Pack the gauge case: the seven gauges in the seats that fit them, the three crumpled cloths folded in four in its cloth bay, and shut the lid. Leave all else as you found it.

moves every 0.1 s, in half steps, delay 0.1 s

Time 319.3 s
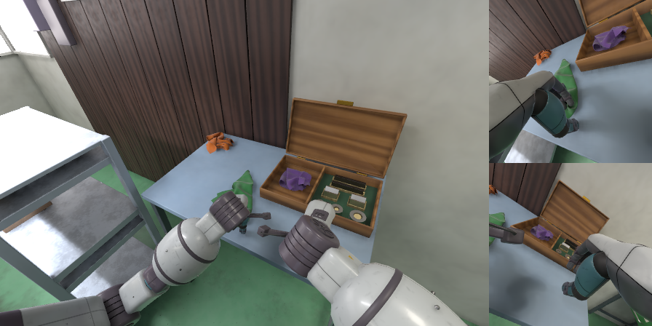C538 R542647346514597522550474582034t521531653i530585654m506585654e586614216 L487677379500600505506505400037t522470653i530414654m506412654e397680310

Lm500505500
L500502500
L500504500
hold
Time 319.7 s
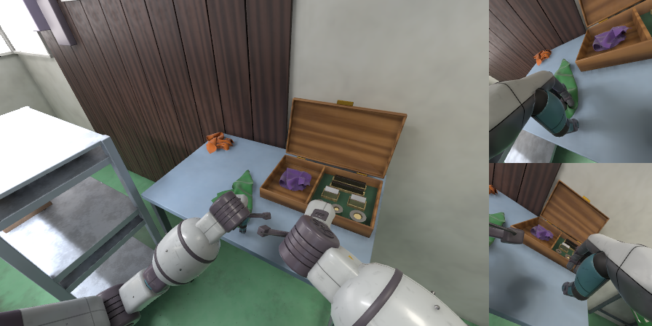C538 R542647346514597522550474582034t521531653i530585654m506585654e586614216 L487677379500600505506505400033t522469653i530415654m506416654e397680310

L500504500
Lm500500501
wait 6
Lt499500500
hold
hold
L498486500502500500500
L498470502502502500500
L495454507504508499500
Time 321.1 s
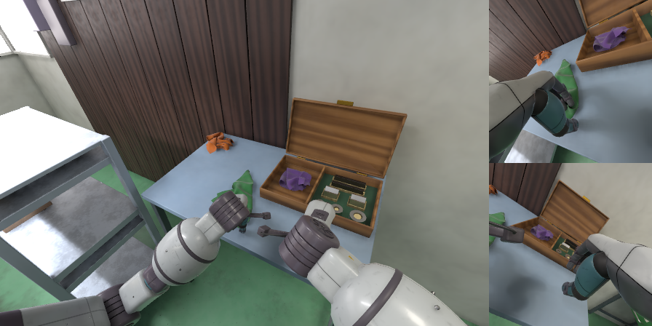C538 R542647346514597522550474582034t521531653i530585654m506585654e586614216 L487675379500600506505506400033t521468653i530415654m506416655e397680311

L488448512504512499500
L477456521502520500500t501500500
L470470530502526500500
L465482537500530500500
